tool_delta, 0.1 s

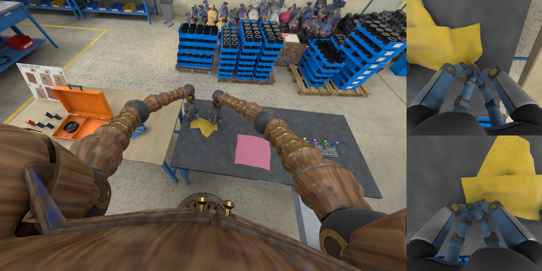R 101 924 673, 0 100 -1, -59 1 81, 0, tips 0 -9 178, 13 -4 179, 3 7 178, -10 1 179. L -82 919 721, 5 100 -1, -80 4 -60, 0, tips 0 10 179, 19 0 179, 1 -4 181, -12 1 179. Base. Camera 1743, 0 86 50, 100 0 0

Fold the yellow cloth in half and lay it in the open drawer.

R498500503500499500500t500514492i477503485m497481488r522499486 L499500499t500488493i481500489m499521488r519499488 B500500500
